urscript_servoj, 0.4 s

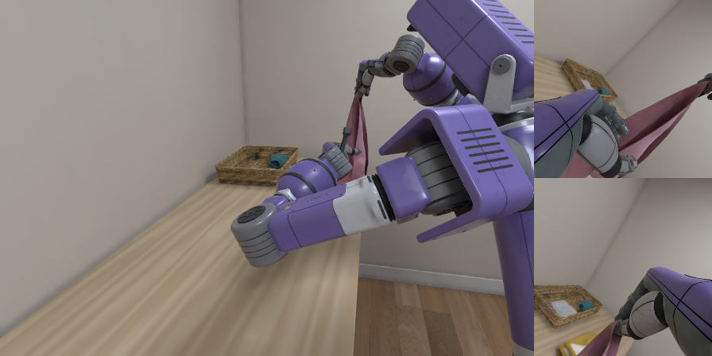R joints 119 16 -52 104 21 -109 63, 595 -33 1243, 55 -2 -83, 82 -19 55, 0, tips 13 40 125, 18 52 126, 3 49 126, -13 47 121. L joints 78 53 -53 128 18 -36 137, 538 26 1085, 28 -95 -14, -96 -28 0, 30, tips 15 -24 124, 21 -70 125, 4 -69 125, -13 -70 122. Torso joints 393. Base. Camera -322 634 1333, 89 -35 -30, -37 -93 -3
servoj([2.0813, 0.2713, -0.9154, 1.8202, 0.3732, -1.9102, 1.0970]) # right
rq_move(255) # right
set_thumb([0.013, 0.040, 0.125]) # right
set_index([0.018, 0.052, 0.126]) # right
set_middle([0.003, 0.049, 0.126]) # right
set_ring([-0.013, 0.047, 0.121]) # right
servoj([1.3578, 0.9187, -0.9316, 2.2373, 0.3071, -0.6262, 2.3871]) # left
rq_move(175) # left
set_thumb([0.015, -0.024, 0.124]) # left
set_index([0.021, -0.070, 0.125]) # left
set_middle([0.004, -0.069, 0.125]) # left
set_ring([-0.013, -0.070, 0.122]) # left
set_torso([0.393])
set_base([0.000, 0.000, 0.0000])

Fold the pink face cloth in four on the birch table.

servoj([2.0782, 0.2723, -0.9165, 1.8214, 0.3725, -1.9093, 1.0984]) # right
set_thumb([0.017, 0.066, 0.114]) # right
set_index([0.020, 0.035, 0.119]) # right
set_middle([0.005, 0.042, 0.121]) # right
servoj([1.3870, 0.8460, -0.9653, 2.2074, 0.2747, -0.6669, 2.3933]) # left
set_torso([0.394])
